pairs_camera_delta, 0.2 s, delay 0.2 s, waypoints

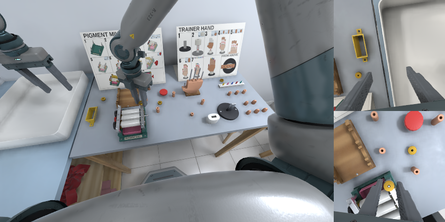R -125 -43 540, -1 58 81, 90 35 -24, 33. L -489 -102 501, 0 57 82, -99 14 -10, 80. Camera 500, 0 -58 -82

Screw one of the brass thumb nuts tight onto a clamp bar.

R: position x=+0 y=-1 z=+0 rotation rx=+0.6 ry=-37.3 rz=-53.3 | L: position x=+1 y=-1 z=+0 rotation rx=-0.4 ry=-0.3 rz=-0.2
